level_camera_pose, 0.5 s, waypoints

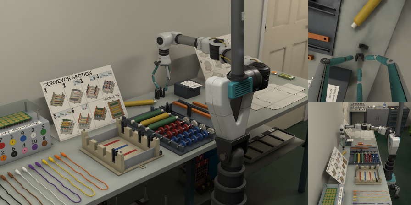R 61 972 2514, 0 100 0, -45 0 89, 47, tips 0 -30 200, 26 15 200, -26 15 199. Base. Camera 1033, 0 39 92, 100 -1 0
R515743878500600500455500589047t500500500i500500500m500500500 B500500500

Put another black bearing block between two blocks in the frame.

R515743878500600500455500589022t500513500i488493500m511494500
